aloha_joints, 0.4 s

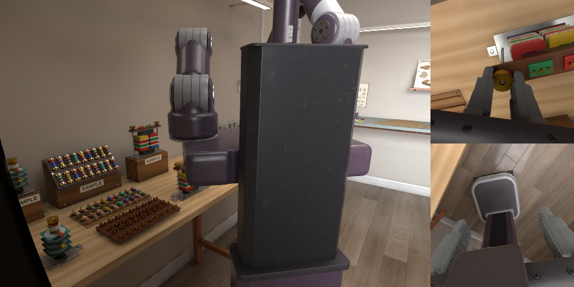R joints -18 1 25 119 0 36 18, 335 -103 303, 0 0 -100, 0 -100 0, 94. L joints -8 36 33 80 0 30 28, 480 126 152, 0 0 -100, -34 94 0, 25. Torso joints 817. Base. Camera -638 240 498, 95 -15 -26, -16 -99 0
[-0.147, 0.637, 0.576, 1.395, 0.003, 0.531, 0.491, 0.27, -0.306, 0.010, 0.439, 2.073, -0.001, 0.620, 0.306, 1.00, 0.817, 0.000, 0.000, 0.000]

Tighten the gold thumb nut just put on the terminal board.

[-0.149, 0.642, 0.570, 1.392, -0.008, 0.540, -0.380, 0.16, -0.306, 0.011, 0.439, 2.073, -0.001, 0.620, 0.307, 1.00, 0.817, 0.000, 0.000, 0.000]
